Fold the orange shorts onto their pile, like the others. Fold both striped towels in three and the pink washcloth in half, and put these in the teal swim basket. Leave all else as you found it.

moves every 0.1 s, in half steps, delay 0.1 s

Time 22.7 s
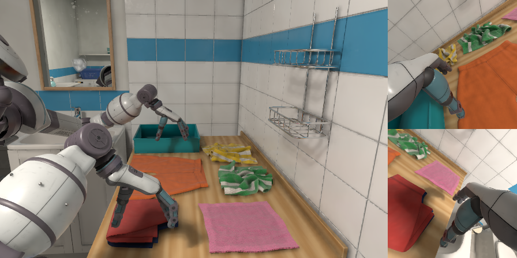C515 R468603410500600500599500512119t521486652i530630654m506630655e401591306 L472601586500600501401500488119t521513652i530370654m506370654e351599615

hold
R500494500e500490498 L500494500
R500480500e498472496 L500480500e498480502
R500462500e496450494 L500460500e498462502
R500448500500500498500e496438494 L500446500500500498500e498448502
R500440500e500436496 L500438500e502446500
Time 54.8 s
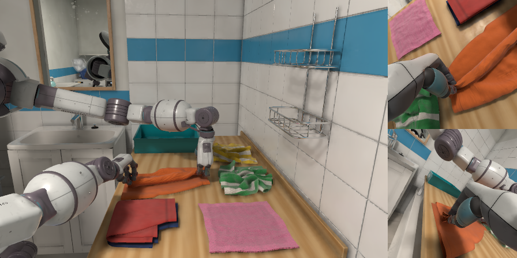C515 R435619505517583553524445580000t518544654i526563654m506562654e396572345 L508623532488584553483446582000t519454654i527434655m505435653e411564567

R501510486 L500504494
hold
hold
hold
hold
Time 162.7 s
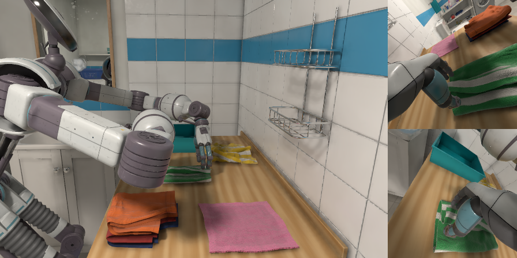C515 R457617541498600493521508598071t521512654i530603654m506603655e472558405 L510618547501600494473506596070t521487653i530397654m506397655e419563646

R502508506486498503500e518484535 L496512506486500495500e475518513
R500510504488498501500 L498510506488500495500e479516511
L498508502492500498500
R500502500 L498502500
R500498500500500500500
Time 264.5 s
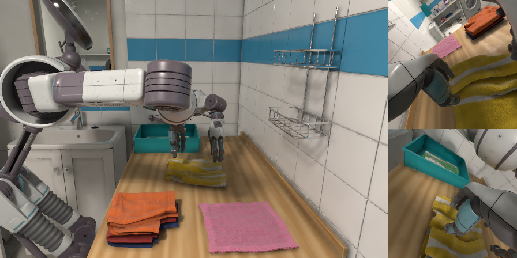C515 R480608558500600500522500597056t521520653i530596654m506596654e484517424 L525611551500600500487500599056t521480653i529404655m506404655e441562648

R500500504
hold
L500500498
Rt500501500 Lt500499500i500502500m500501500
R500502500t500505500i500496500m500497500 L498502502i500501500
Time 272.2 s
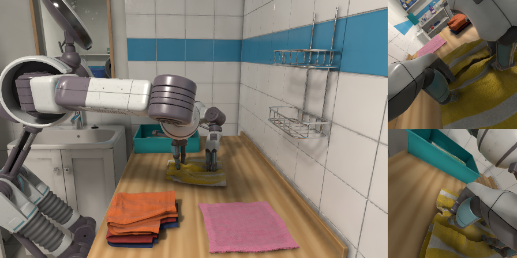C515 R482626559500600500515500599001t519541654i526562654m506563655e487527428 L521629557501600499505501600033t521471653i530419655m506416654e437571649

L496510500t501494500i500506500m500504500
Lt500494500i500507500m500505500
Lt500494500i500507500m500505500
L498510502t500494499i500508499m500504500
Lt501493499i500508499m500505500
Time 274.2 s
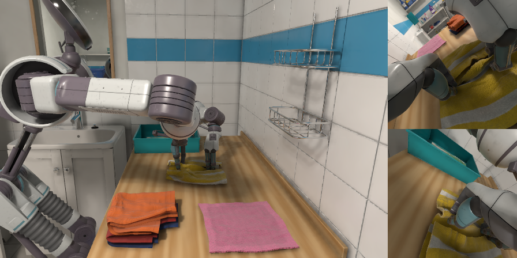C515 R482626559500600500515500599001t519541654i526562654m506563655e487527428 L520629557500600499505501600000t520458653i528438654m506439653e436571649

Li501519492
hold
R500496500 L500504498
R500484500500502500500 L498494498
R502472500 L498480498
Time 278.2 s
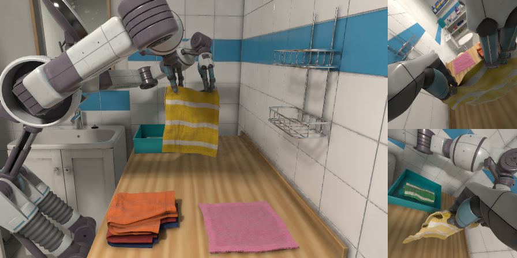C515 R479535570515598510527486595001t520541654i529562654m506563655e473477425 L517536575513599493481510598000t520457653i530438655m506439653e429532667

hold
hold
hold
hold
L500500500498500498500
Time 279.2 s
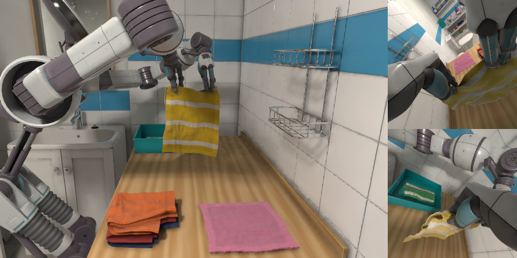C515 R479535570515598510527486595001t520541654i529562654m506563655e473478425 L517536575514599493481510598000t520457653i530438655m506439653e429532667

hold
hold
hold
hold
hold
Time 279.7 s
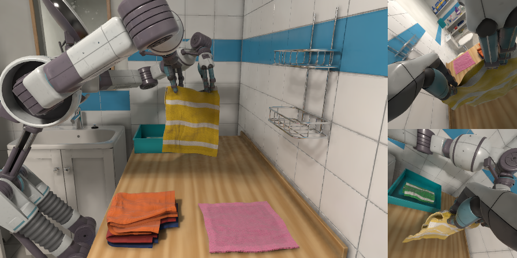C515 R479535570515598510527486595001t520541654i529562654m506563655e473478425 L517536575514599493481510598000t520457653i530438655m506439653e429532667

hold
hold
hold
hold
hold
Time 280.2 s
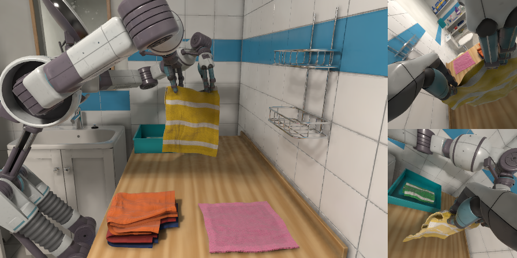C515 R479535570515598510527486595001t520541654i529562654m506563655e473478425 L517536575514599493481510598000t520457653i530438655m506439653e429532667

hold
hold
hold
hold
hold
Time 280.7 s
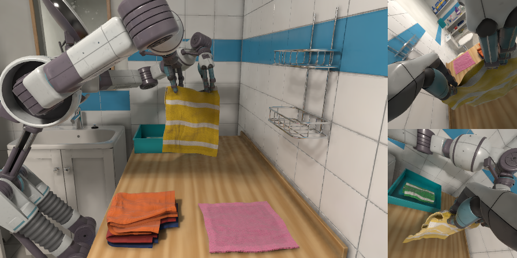C515 R479535570515598510527486595001t520541654i529562654m506563655e473478425 L517536575514599493481510598000t520457653i530438655m506439653e429532667

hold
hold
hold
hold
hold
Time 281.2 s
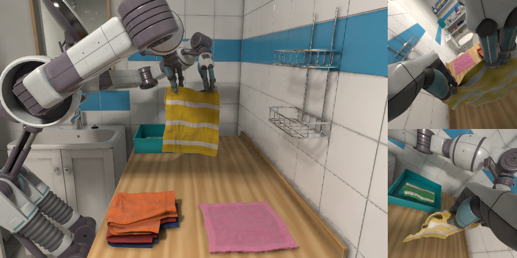C515 R479535570515598510527486595001t520541654i529562654m506563655e473478425 L517536575514599493481510598000t520457653i530438655m506439653e429532667

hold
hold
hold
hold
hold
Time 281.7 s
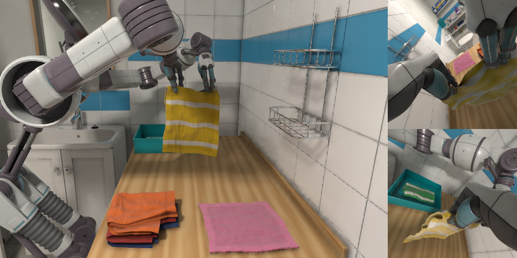C515 R479535570515598510527486595001t520541654i529562654m506563655e473478425 L517536575514599493481510598000t520457653i530438655m506439653e429532667

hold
R500508504e504516502 L500508504e502514502
R500518506e506516506 L500516506
R500528508500500502500 L500526510
R500522508500500502500 L500518510502500500500
R498534506 L498530508502498502500
R498536504498500502500 L498532504
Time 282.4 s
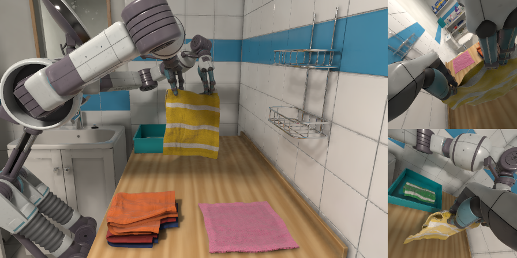C515 R479539572514599510527487595001t520541654i529562654m506563655e475481427 L517540577513599493481509598000t520457653i530439655m506439653e429535668

R500538504 L500534502500500502500
R500538502 L502532498502500502500
R500538500500500502500e506510504 L502532492502500502500
R500538496 L503532484
R503536488498500502500 L503534476500500502500
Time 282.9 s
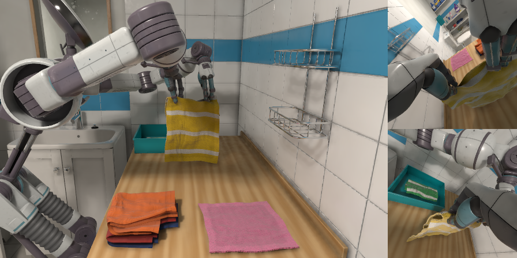C515 R479548572513599509527488596001t520541654i529562654m506563655e478484428 L517548577512599494480508598000t520457653i530439655m506439653e428539669

R503538480498500504500 L503534470
R505538470 L506534464502500502500e515508487
R506538462 L506534458502500502500e517506485
R506536456498500502500 L506532454
R506536452 L504536452500500502500
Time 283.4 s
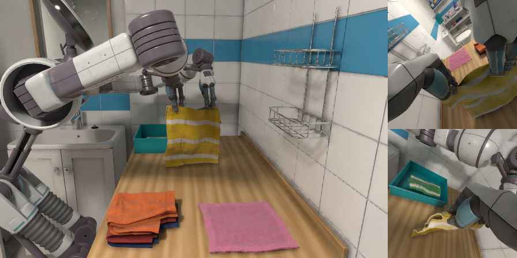C515 R480558567511599508527490596001t520541654i529562654m506563655e478490424 L518556569510599495480507598000t520457653i530439655m506439653e431541666

R506538452498500504500 L506536456500500502500
R506540452 L508536458500500502500
R506538454498500504500e484522459 L506536460502498502500
R506536456e484520465 L506536462502498502500
R506536460498502504500e485520467 L504534460502500502500
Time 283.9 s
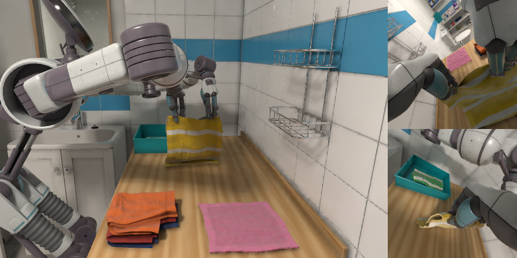C515 R481567555508599506527492596001t520541654i529562654m506563655e474497413 L519566558508600496479506598000t520457653i530439655m506439653e436546660

R506538460e485524467 L506532460
R506538458496502504500 L506534460502498502500
R506536458 L506534462
R506534460 L506532462502498502500e517504481
R506534460498500502500 L504532462
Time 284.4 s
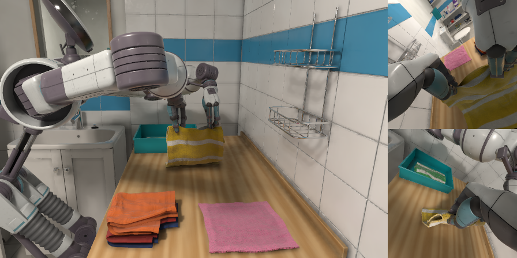C515 R482577545506600504528494596000t520541654i529562654m506563655e471503404 L520574548506600498478504598000t520457653i530439655m506439653e441549654

R504532462498502504500 L506530462502500502500
R506530462498502504500 L506530464
R504530464 L506528464500498502500
R506530464498500502500e481510475 L503528468500498502500
R503530468498500504500e485510481 L503526468500498502500
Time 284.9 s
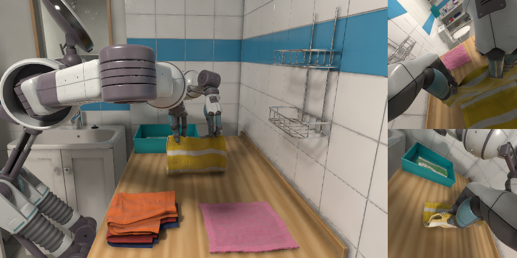C515 R484585535504600503529496596000t520541654i529561654m506563655e466509396 L521582539504600499478502597000t520457653i530439655m506439653e445551649

R505526468 L503524470502498502500
R503526470498500504500 L505522472
R503522472 L503522472500500502500
R505520476498500502500 L503520476500500502500
R503518478498500502500 L503518480500498502500
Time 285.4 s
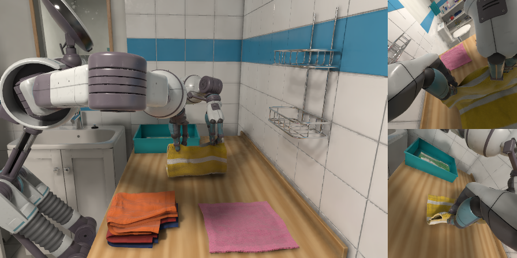C515 R484591527501600502529498596000t520541654i529561654m506563655e462512391 L522588532502600499476501597000t520457653i530439655m506439653e448553643

R503516480 L503514482
R503512482 L503512484
R500508490 L500506490500500500500
hold
R500500500 L500500500
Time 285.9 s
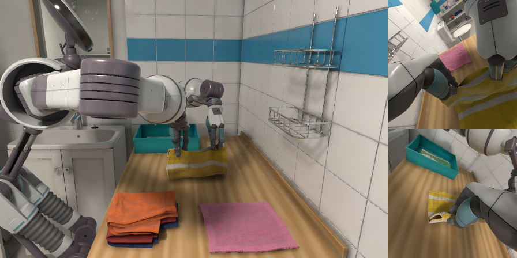C515 R485595523500600501529499596000t520541654i529561654m506563655e459515387 L523591527501600499476501597000t520457653i530439655m506439653e450555640

hold
hold
hold
hold
hold
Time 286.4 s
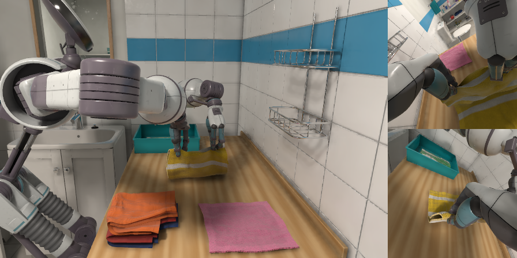C515 R485595523500600501529499596000t520541654i529561654m506563655e459515387 L523592527501600499476501597000t520457653i530439655m506439653e450555640

hold
hold
hold
R500504506 L500506506500500502500
R500510510498500502500 L499512512
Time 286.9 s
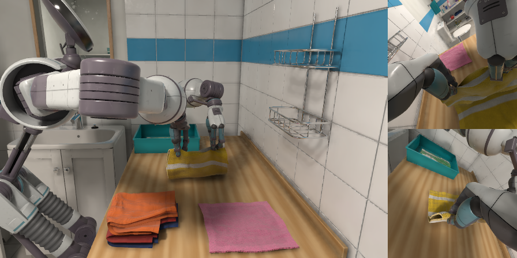C515 R485595523500600501529499596000t520541654i529561654m506563655e459515387 L523592527501600499476501597000t520457653i530439655m506439653e450555640

R499516516 L499520518
R499518518496498502500 L499522520498498500500
R499518520e525496531 L499524522
R499518522496498500500e527490533 L497524524498498500500
R497520526496498500500e528494535 L497526528498500500500e481512523
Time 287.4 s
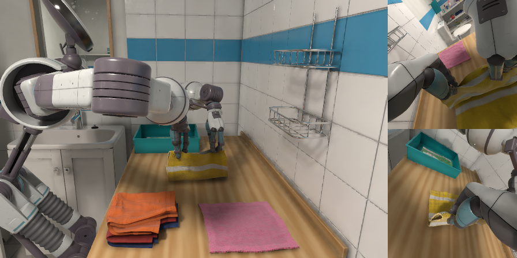C515 R485599527499600498528502596000t520541654i529561654m506563655e463515392 L522597532500600498475502597000t520457653i530439655m506439653e447558643

R497522530496498502500 L497528532496498500500e477512527
R499518532496498502500 L498522538
R498520534494496502500 L494526538494498500500
R496518536494496500500 L494524542494496498500
R496518538494496500500 L494524544494496498500
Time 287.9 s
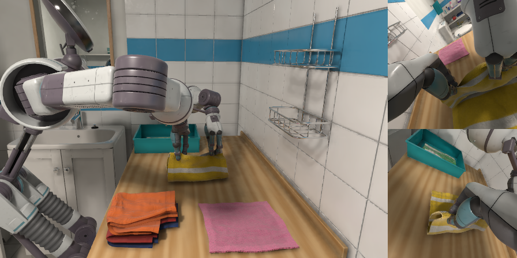C515 R484604534498600494526507596000t521541654i529561654m506563655e471514402 L521603540501600495473505596000t520457653i530439655m506439653e442562649

R496518540496496500500 L496520548494496498500
R496518540496494502500 L494524546494498500500
R496520540494494502500 L494524546494496500500
R496520538494496502500e530496555 L494526546494496498500e465512530
R494522538494496502500 L496526546
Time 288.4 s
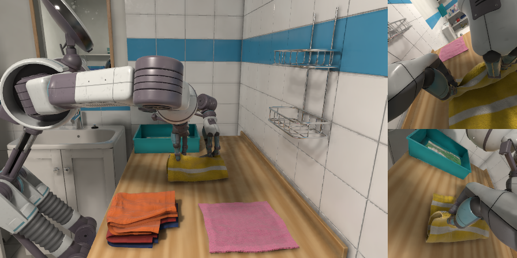C515 R483609544497599489522512597000t521541654i529561654m506562655e480514414 L520609551502599490470511595000t520457653i530438655m506439653e433567657

R494522536496496500500 L494526544496498498500
R496522534496496500500 L494524540494498500500
R497522532496496500500 L494526540494498500500
R499522532494496500500 L494526538494498498500m501506497
R497522530496496500500 L496526538496498498500
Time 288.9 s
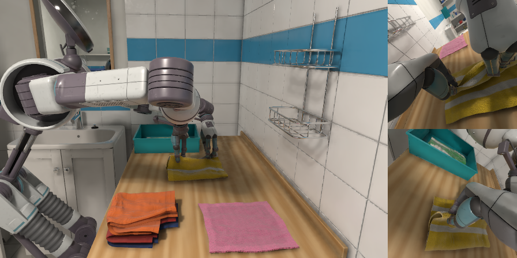C515 R482614552497599484518516597000t521541654i529561654m506562655e486515427 L519615562504599485469515594000t520457653i530438655m506439653e424571663

R497522528496496502500 L496524534496498498500
R497518524496496502500e512502537 L497522530496498498500
R497518522e512500539 L495520528
R497514520498498500500e511500533 L497518526496498500500e479506513
R495520516496498500500 L493522520
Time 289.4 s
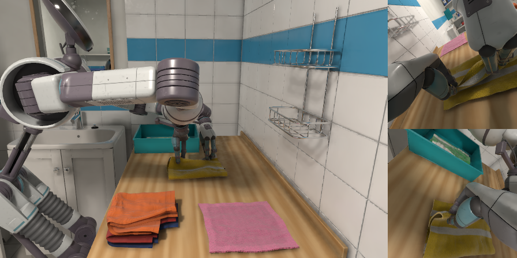C515 R482620559497598481515519597000t521541654i529561654m506562655e490516437 L518621569506598482467519593000t520457653i530438655m506439653e417573666

R503504516 L501504518498498498500
L496512508
hold
L502498500
hold
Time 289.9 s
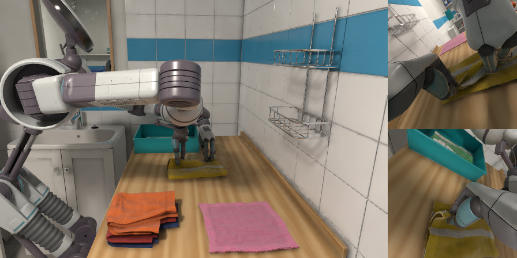C515 R481621561497598479514521597000t521541654i529561654m506562655e491518442 L517623572507598481467520592000t520456653i530438655m506439653e414575668

L500500500
R500496498 L500496496
R500490490502500500500 L501488488
R501482482504502500500 L503480478502502500500
R501478478504504500500 L503476472504502502500
R503476476504504500500 L503474470506502502500
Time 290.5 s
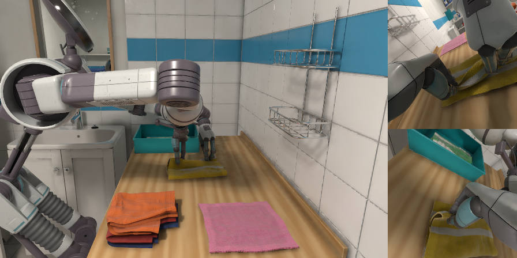C515 R481620559497598481515520597000t521541654i529561654m506562655e490517439 L517621570506598481467520592000t520457653i530438655m506439653e416574667

R505474474504504500500 L503472470506502502500
R503474472506504500500 L506472466506502502500
R501472470506504498500 L506470464506502502500
R504474466506506498500 L506468460506502500500
R504472464506506500500 L506466458506502500500e535476482
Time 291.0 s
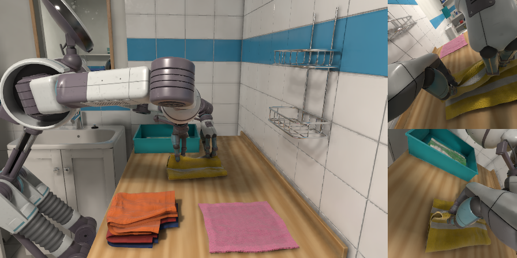C515 R482613553497599485518515597000t521541654i529561654m506562655e486515428 L519614563504599486468514594000t520457653i530438655m506439653e423571664

R506472462506506500500 L506464456506502502500e537472480
R504468460506504498500 L506464456506502502500
R504468460504504498500e468486447 L506464452504502502500e523486485
R504466458504506500500e466486446 L506458452504502502500e539478472
R506464458504506500500e464488444 L506456450506502502500e541472470
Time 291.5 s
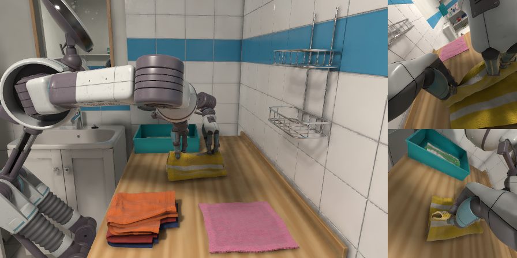C515 R483606543498600491523510597000t521541654i529561654m506562655e479513414 L520606552503600491470510595000t520457653i530439655m506439653e432565658

R506466454506506498500e461492440 L508458448e541470468
R506472452506504498500 L506466446504500500500
R506478452504506500500 L508472444506500502500
R506488452504506500500 L508484444506502502500
R508498450504506498500 L511494440504502500500
